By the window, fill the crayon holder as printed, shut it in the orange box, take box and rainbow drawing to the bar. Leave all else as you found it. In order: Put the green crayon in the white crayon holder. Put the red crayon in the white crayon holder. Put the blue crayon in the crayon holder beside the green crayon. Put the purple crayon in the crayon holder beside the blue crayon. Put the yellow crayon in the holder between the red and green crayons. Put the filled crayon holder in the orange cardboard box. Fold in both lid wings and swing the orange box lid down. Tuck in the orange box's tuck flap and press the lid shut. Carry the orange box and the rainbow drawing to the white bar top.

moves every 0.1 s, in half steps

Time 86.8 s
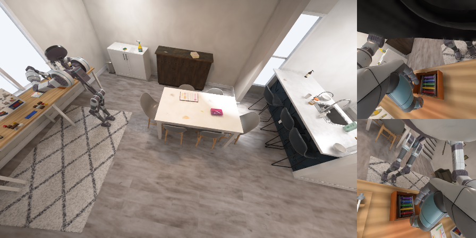C553 R000863755479596482570503428036t522530653i529586655m506586654e063818800 L000862708485596523411497455039t521471653i530409655m506415654e008831606

L502498501i500501500m500499500
R502500501500500500500 L502500501500500500500t500498500i500504500m500501500
Lt501491499i500506499m500503499
Lt501489498i500508499m500504499
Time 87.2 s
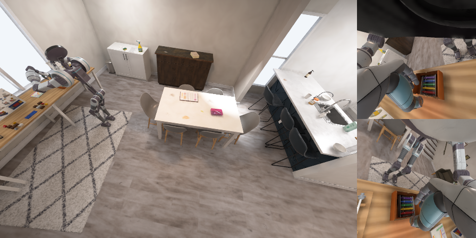C553 R000862755478596483570503429036t522530653i529586655m506586654e063818800 L000862709486596523410497456034t522468653i530413654m506416654e007830606

R500502500 Lt500502500i500500501m500499500
R500502500 Lt499506501i500499501
R499502502 L500502500m500497501
hold
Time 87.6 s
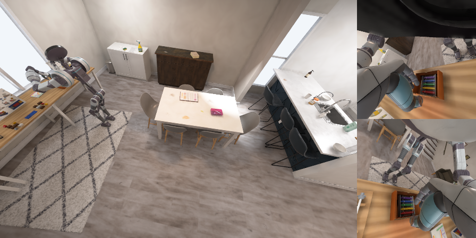C553 R000863755478596483570503429036t522530653i529586655m506586654e063818800 L000862708486596523410497456034t521469653i530414655m506415654e007831606

R500502500
hold
hold
R500518500 L501518498
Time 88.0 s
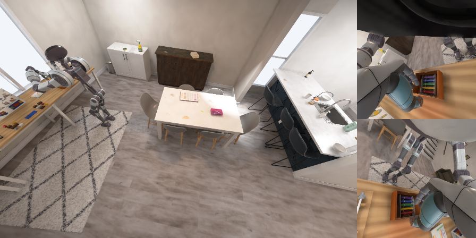C553 R000863755478596483570503429036t522530653i529586655m506586654e063818800 L000862708486596523410497456035t521469653i530414655m506414655e007831606

R500536500 L502536499
R500548500 L502548499500498500500
R498544501500502500500 L500544500500496500500
R500542500498506499500t500501500 L500540500501492498500
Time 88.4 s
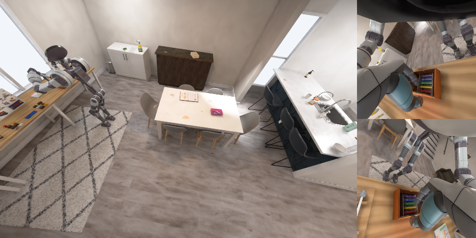C553 R000870755478596483570503428036t522530653i529586655m506586654e064822799 L000870708485596523411497455035t521469653i530414655m506414655e009835606

R502536499496512499500 L501536502503488497500
R501518496495522497500e516508508 L503520505503480497500
R501506496495528495500 L503506505503472495500
R502500494493532494500 L503500503506468493500
